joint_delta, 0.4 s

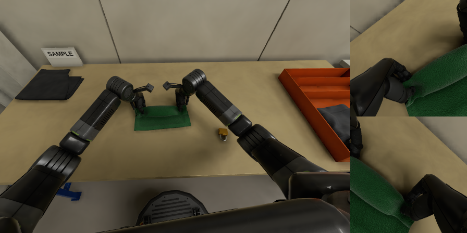R joints 45 17 -40 82 31 -81 33, 550 -98 21, -22 11 -97, 97 9 -21, 11, tips 15 24 126, 17 50 125, 3 50 126, -13 48 122, -27 49 110. L joints 46 18 -44 81 32 -80 37, 549 86 21, -21 -11 -97, -98 9 20, 10, tips 16 -34 123, 21 -58 124, 4 -59 124, -13 -57 123, -28 -57 109. Torso joints 304. Base. Head -8 52. Camera 80 -10 586, 58 -9 -81, -14 -99 0

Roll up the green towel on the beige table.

R490508498524485507509489t503532490i502485494m501492496r500500500l500500500 L494507498518488505506490t501480493i499510497m500504499r500501499l500500500 B500500500
